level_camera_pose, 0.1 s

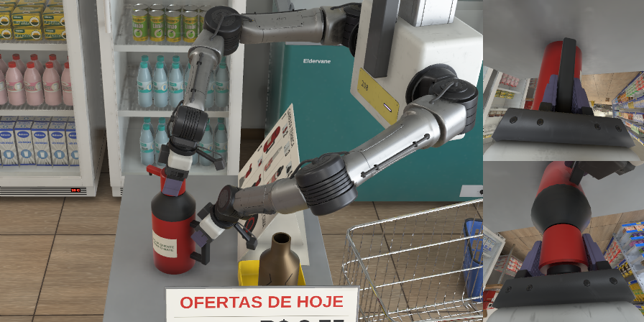R -137 1024 1471, -27 96 -1, 6 1 -100, 61. L -57 1157 1427, -48 83 28, -51 0 -86, 22. Base. Camera 1281, 2 54 84, 100 -4 0
R466756618473596499506501400061 L486789607452583528449500414022 B500500500

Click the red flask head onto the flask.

R466759618473596499506501400051 L486789607452583528449500414000
